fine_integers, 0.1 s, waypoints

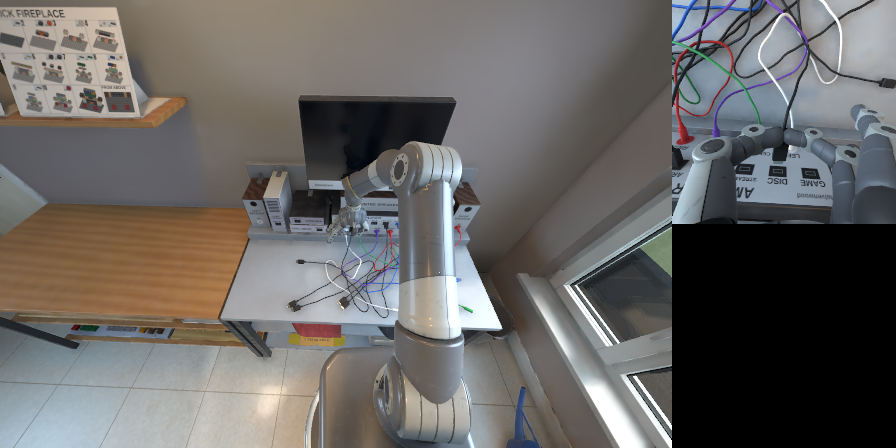R 664 59 145, 3 0 -100, 4 100 0, 0, tips 0 -12 158, 30 96 176, 0 9 160, -30 102 174. Base. Camera 19 153 920, 68 -3 -74, -4 -100 0
66446,5881,14452,555,31150,0,0,0,-1160,15839,3034,9574,17575,0,858,16026,-3034,10240,17372,0,0,0

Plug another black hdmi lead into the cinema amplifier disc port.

67737,5676,14198,638,31164,-48,0,0,215,14936,3034,9535,17593,0,-1078,14712,-3034,10861,16936,53,0,0
